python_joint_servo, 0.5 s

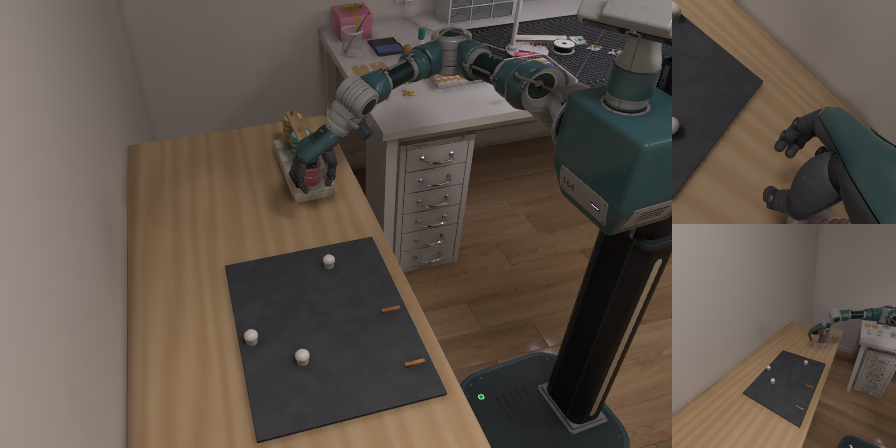R joints 44 83 -45 113 65 -59 35, 508 -366 135, 0 0 -100, 100 -4 0, 40, tips 15 19 125, 24 74 126, 7 75 126, -10 41 66, -21 39 59. Torso joints 656. Base. Camera 825 700 948, -25 -72 -64, -94 34 -3
arm.servo_j([0.767, 1.456, -0.788, 1.967, 1.126, -1.033, 0.618])
arm.gripper.move(0.040)
arm.move_thumb(0.015, 0.019, 0.125)
arm.move_index(0.024, 0.074, 0.126)
arm.move_middle(0.007, 0.075, 0.126)
arm.move_ring(-0.010, 0.041, 0.066)
arm.move_little(-0.021, 0.039, 0.059)
torso.move(0.656)
base.move(0.000, 0.000, 0.000)

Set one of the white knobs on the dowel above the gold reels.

arm.servo_j([0.818, 1.166, -0.910, 2.055, 0.813, -1.219, 0.890])
arm.gripper.move(0.039)
arm.move_middle(0.007, 0.074, 0.126)
arm.move_little(-0.021, 0.039, 0.060)
